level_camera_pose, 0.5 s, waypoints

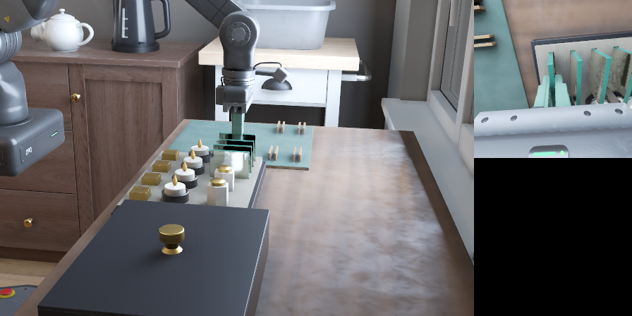R 7 380 1233, 0 100 0, -14 0 -99, 6. Base. Camera 464, 0 32 95, 100 -1 0
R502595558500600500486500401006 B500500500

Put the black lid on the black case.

R502593558500600500486500401021
